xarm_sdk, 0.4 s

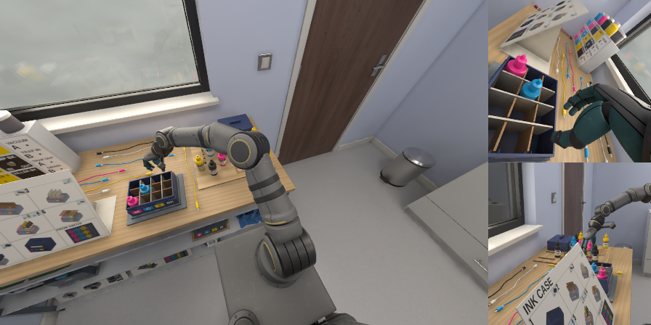R 534 345 150, 1 5 -100, 49 87 5, 38, tips 13 14 104, 20 65 105, 5 65 106. Base. Camera 12 134 711, 59 -21 -78, -33 -94 0
arm.set_servo_cartesian([533.9, 345.4, 150.4, 177.3, -0.9, 150.7])
arm.set_gripper_position(405)
arm.move_thumb(12.9, 13.7, 104.4)
arm.move_index(20.0, 64.9, 105.2)
arm.move_middle(5.0, 64.6, 105.6)
base.move(0.0, 0.0, 0.0)

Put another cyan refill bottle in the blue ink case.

arm.set_servo_cartesian([592.5, 241.2, 150.3, 175.0, -0.5, 146.2])
arm.set_gripper_position(406)
arm.move_thumb(13.0, 14.0, 104.6)
arm.move_index(19.8, 65.3, 105.3)
arm.move_middle(4.9, 65.0, 105.6)
base.move(0.0, 0.2, 0.0)
